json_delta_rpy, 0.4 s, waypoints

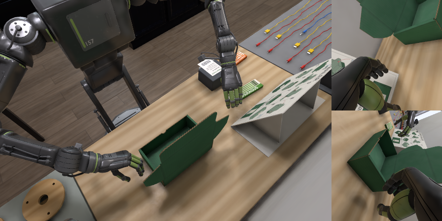R 515 -180 110, 49 10 -86, -1 99 11, 30, tips 15 24 124, 21 69 125, 4 70 125, -13 70 121, -28 73 110. L 491 323 98, 24 6 -97, -74 66 -15, 76, tips 15 -1 124, 21 -92 125, 4 -92 126, -12 -92 122, -28 -94 107. Base. Camera 819 -171 807, -52 28 -81, 60 80 -10

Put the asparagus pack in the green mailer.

{"right": {"position": {"x": 0.3, "y": 0.1, "z": -0.2}, "thumb": {"thumb_x": 0.2, "thumb_y": 0.7, "thumb_z": 0.3}, "index": {"index_x": 0.0, "index_y": 0.0, "index_z": 0.4}, "middle": {"middle_x": 0.0, "middle_y": -0.1, "middle_z": 0.0}, "ring": {"ring_x": 0.0, "ring_y": 0.6, "ring_z": 0.1}, "little": {"little_x": -0.1, "little_y": -0.2, "little_z": 0.0}}, "left": {"position": {"x": -10.2, "y": 95.1, "z": -34.8}, "rotation": {"roll": -3.9, "pitch": 8.9, "yaw": 22.9}, "thumb": {"thumb_x": -0.2, "thumb_y": -0.4, "thumb_z": 0.1}, "index": {"index_x": 0.0, "index_y": -0.2, "index_z": 0.0}, "middle": {"middle_x": 0.0, "middle_y": -0.1, "middle_z": -0.1}, "ring": {"ring_x": -0.1, "ring_y": -0.2, "ring_z": 0.0}, "little": {"little_x": 0.4, "little_y": 0.4, "little_z": 0.4}}}
